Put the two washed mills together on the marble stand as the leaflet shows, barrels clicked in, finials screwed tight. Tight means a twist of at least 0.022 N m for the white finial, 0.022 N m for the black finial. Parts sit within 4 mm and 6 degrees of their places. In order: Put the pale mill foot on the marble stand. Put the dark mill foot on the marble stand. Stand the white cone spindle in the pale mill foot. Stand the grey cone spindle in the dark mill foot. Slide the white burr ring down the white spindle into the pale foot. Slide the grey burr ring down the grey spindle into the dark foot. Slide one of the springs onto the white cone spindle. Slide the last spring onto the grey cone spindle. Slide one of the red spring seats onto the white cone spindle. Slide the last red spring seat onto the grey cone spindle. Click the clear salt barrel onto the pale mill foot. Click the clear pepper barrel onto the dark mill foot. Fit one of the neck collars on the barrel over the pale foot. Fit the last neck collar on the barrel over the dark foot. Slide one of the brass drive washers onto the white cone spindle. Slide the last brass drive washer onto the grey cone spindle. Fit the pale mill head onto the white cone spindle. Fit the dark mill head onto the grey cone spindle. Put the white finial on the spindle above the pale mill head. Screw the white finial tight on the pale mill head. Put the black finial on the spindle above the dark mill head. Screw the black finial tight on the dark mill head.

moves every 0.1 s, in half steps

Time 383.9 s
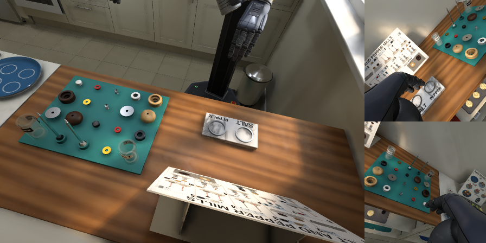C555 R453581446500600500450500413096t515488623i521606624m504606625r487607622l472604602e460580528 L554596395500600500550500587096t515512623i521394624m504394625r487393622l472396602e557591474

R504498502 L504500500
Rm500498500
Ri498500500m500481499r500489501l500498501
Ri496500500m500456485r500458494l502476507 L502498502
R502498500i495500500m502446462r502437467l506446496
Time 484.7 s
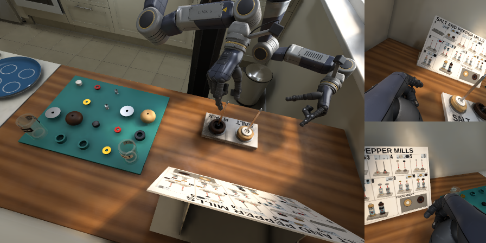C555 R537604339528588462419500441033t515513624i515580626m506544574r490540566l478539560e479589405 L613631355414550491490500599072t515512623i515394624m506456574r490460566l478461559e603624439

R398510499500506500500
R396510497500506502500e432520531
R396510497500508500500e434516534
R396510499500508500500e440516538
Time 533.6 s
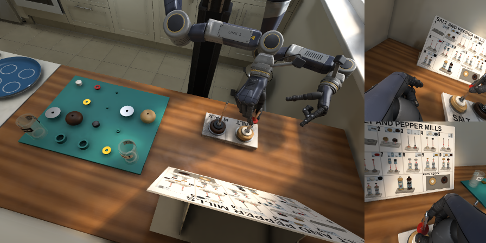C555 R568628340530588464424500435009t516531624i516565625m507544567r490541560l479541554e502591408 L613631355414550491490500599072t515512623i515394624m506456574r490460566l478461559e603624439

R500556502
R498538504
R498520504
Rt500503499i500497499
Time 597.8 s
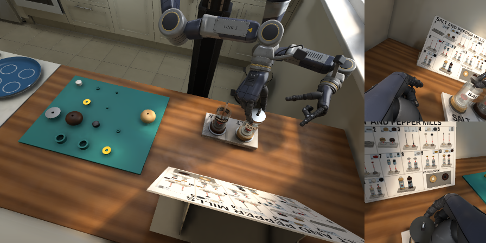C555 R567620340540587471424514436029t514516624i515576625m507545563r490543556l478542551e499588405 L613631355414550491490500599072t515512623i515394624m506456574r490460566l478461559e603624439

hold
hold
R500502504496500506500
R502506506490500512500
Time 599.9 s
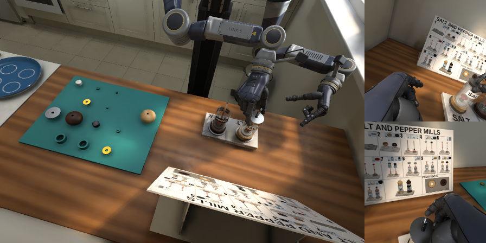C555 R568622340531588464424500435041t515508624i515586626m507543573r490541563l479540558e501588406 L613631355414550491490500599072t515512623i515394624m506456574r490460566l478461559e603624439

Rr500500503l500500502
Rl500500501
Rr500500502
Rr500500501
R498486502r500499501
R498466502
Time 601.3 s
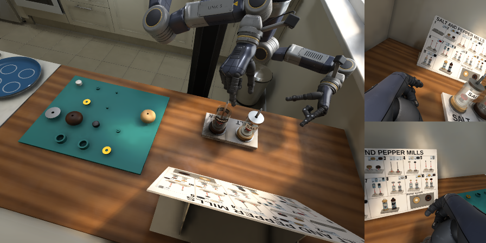C555 R546601342531588464424500435041t515508624i515586626m507543574r490540566l479539559e484587404 L613631355414550491490500599072t515512623i515394624m506456574r490460566l478461559e603624439

R396522513e412532531
R398522513
R398522513
R396522513e426532553
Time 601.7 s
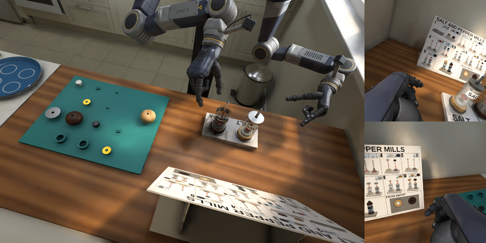C555 R524606344531588464424500435041t515508624i515586626m507543574r490540566l479539559e466595413 L613631355414550491490500599072t515512623i515394624m506456574r490460566l478461559e603624439

R396522513e430528557
R396522513e436528564
R396522513e443526570
R396522513e449524574
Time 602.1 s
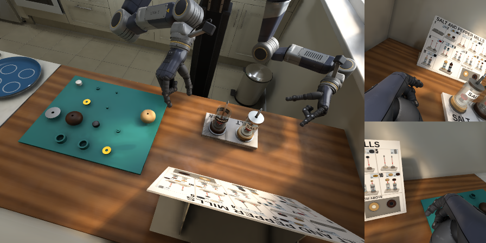C555 R501611346531588464424500435041t515508624i515586626m507543574r490540566l479539559e451601427 L613631355414550491490500599072t515512623i515394624m506456574r490460566l478461559e603624439

R398520513e457522574
R398520513e465518572
R396522511e469516570
R396522511e476512568
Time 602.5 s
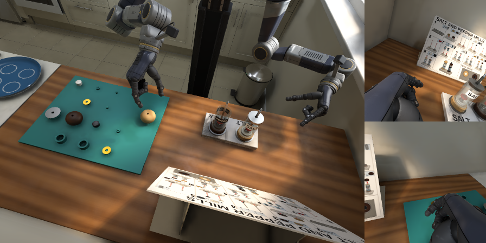C555 R478615348531588464424500435041t515508624i515586626m507543574r490540566l479539559e443605443 L613631355414550491490500599072t515512623i515394624m506456574r490460566l478461559e603624439

R396522513e482510564
R396522513e484506558
R398522513e486502552
R398520513
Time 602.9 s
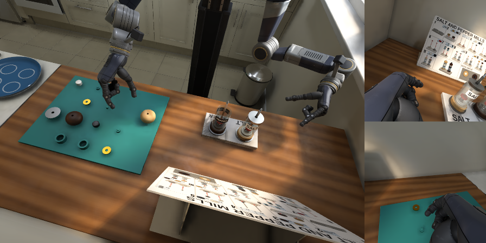C555 R456621351531588464424500435041t515508624i515586626m507543574r490540566l479539559e439607456 L613631355414550491490500599072t515512623i515394624m506456574r490460566l478461559e603624439

R396522513
R396522513
R398520511e480486526
R398520511e476480520
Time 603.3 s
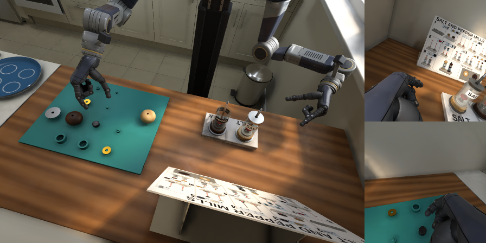C555 R433625353531588464424500435041t515508624i515586626m507543574r490540566l479539559e436606464 L613631355414550491490500599072t515512623i515394624m506456574r490460566l478461559e603624439

R398522513
R398522513500500500500
R398522513
R398520513e476474498
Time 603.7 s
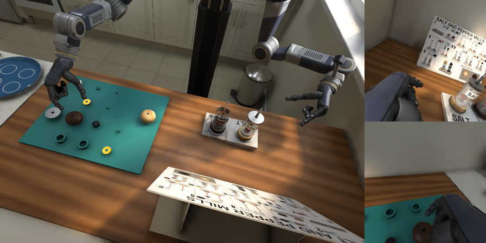C555 R411631355531588464424501435041t515508624i515586626m507543574r490540566l479539559e432602466 L612631355414550491490500599072t515512623i515394624m506456574r490460566l478461559e603624439

R402524511e476474492
R406530511e482478486
R426536509
R452540508
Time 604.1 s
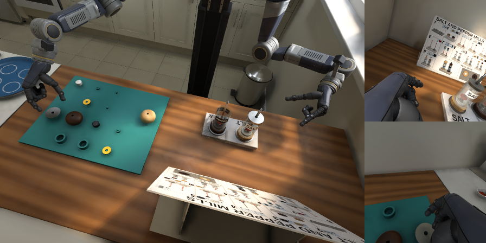C555 R390637357531588464424501435041t515508624i515586626m507543574r490540566l479539559e428597464 L612631355414550491490500599072t515512623i515394624m506456574r490460566l478461559e603624439

R476532504
R494514502
R502502502
hold
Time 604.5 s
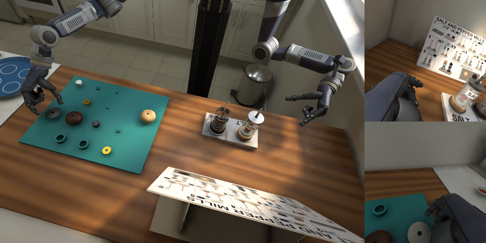C555 R387642357531588464424500435041t515508624i515586626m507543574r490540566l479539559e429598462 L612631355414550491490500599072t515512623i515394624m506456574r490460566l478461559e603624439

hold
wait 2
R504498500
hold
hold
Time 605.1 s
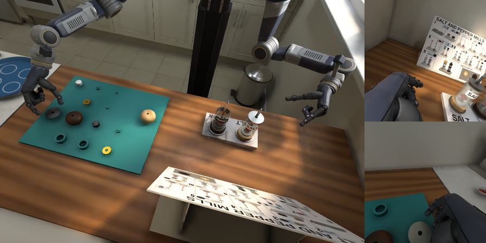C555 R388642357531588464424500435041t515508624i515586626m507543574r490540566l479539559e429598463 L612631355414550491490500599072t515512623i515394624m506456574r490460566l478461559e603624439

hold
R502514498
R504528496
R504532498
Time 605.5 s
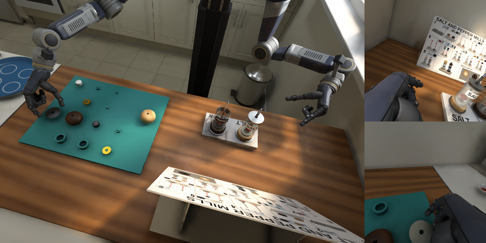C555 R388644357531588464424500435041t515508624i515586626m507543574r490540566l479539559e429598461 L612631355414550491490500599072t515512623i515394624m506456574r490460566l478461559e603624439

R502528500
R500516500
hold
hold
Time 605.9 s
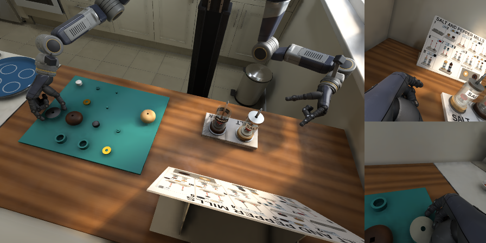C555 R388649356531588464424500435041t515508624i515586626m507543574r490540566l479539559e430599460 L612631355414550491490500599072t515512623i515394624m506456574r490460566l478461559e603624439

Rt500504500i500498500
Rt500512500i500490500
hold
Rt500509500i500490500
Rt501502499i501497499
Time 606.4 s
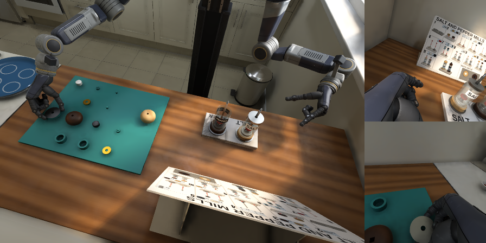C555 R388649356531588464424500435030t515516625i514579626m507543574r490540566l479539559e430599460 L612631355414550491490500599072t515512623i515394624m506456574r490460566l478461559e603624439

Rt501508499i502491499m500500498r500500498l500500498
R502498502t501515497i502485497m500500497r500500497l501500497
Rm500500497r500500497
Rt501519497i501482497m500500497r500500497l501501498
